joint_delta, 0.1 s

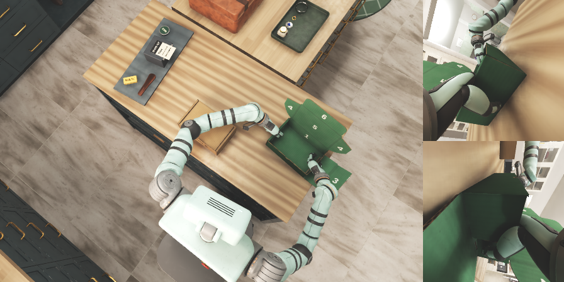R joints 26 27 -5 100 72 -64 -59, 584 -198 33, 74 -2 -67, 18 97 17, 24, tips 12 21 104, 17 58 105, 3 58 105. L joints 63 34 -51 69 118 -58 -57, 585 26 21, 28 -27 -92, 7 96 -26, 6, tips 10 -31 103, 17 -49 104, 4 -51 104. Torso joints 255. Base. Camera 76 -33 1444, 20 20 -96, 60 -80 -4

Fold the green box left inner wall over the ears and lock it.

R494522505545519473545506t500497500i500503500m500503500 L493495502497493507485494t504492498i500504498m499502499 B500500500
